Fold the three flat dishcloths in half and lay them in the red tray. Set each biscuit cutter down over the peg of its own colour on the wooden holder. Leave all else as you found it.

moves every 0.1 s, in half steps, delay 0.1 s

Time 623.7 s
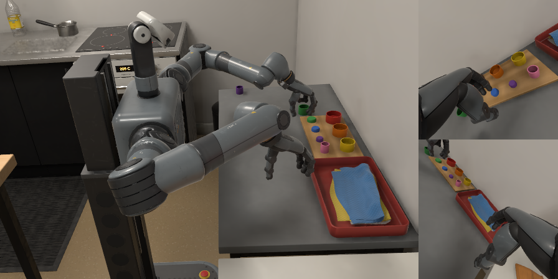C530 R541659478500600500595500532080t516499624i528595625m506595624r483595621e459611404 L574677598500600500402500481043t517483624i526423625m506423625r487460567e476632652

L462496577500494500500
L462496577500492500500m500499500
L462498577500492500500
L462498577500494500500t500501500m500499500
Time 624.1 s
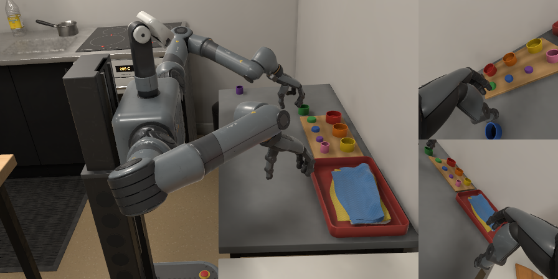C530 R541659478500600500595500532080t516499624i528595625m506595624r483595621e459611404 L566676615500600500403500476046t517484624i526422625m506422625r487460567e459610649

L464498577500494502500m500499500e449426464
L464498577500492500500e458446466
L464498577500492500500
L462500577500492500500
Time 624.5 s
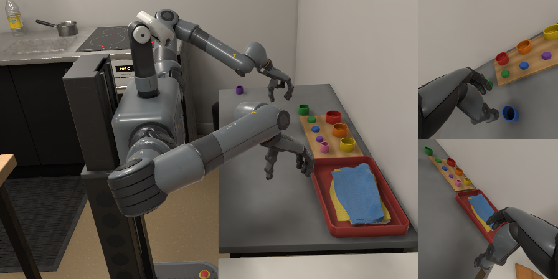C530 R541659478500600500595500532080t516499624i528595625m506595624r483595621e459611404 L558676632500600500404500471047t517485624i526422625m506421625r487460567e449596642

L464500575500492500500
L464500575500494500500
L464500577502494502500
L464502577502492502500
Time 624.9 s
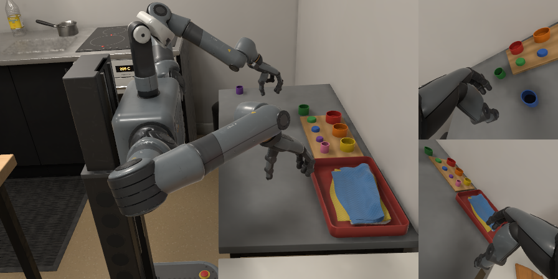C530 R541659478500600500595500532080t516499624i528595625m506595624r483595621e459611404 L551676648500600500406500467047t517485624i526422625m506421625r487460567e444591636

L462504577500492500500
L462504577500492500500
L464504575500492500500
L464504575500492500500
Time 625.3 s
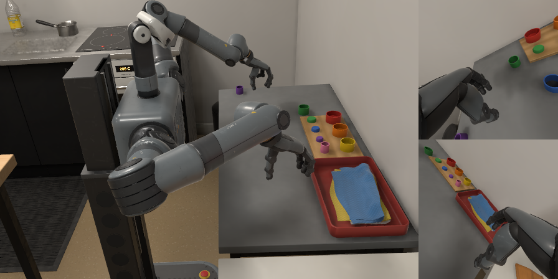C530 R541659478500600500595500532080t516499624i528595625m506595624r483595621e459611404 L542677667500600500408500461047t517485624i526422625m506421625r487460567e442590635

L463504573500494502500
L467504568500494502500
L468506564500494500500
L471506559502494500500
